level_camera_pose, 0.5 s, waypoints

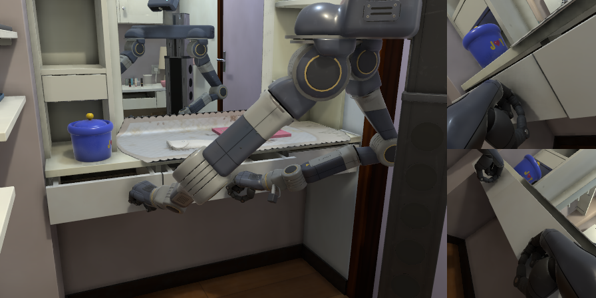R 37 530 1269, -45 80 41, -82 -55 17, 0, tips 17 39 106, 19 51 108, 6 43 68, -10 41 61, -21 40 55. L -255 510 1158, -35 80 49, 63 59 -50, 0, tips 17 -38 106, 19 -50 107, 7 -44 68, -10 -41 61, -21 -40 55. Base. Camera 1143, 0 27 96, 100 0 0
R509632567455580541418445517000t500500500i500500500m500500500r500500500l500500500 L436627540465580549563559450000t500500500i500500500m500500500r500500500l500500500 B500500500

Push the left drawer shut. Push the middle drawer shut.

R505632579454579541419444517000t500502499i500498499 L432626549464579550563560450000t500499499i501501499r500501501
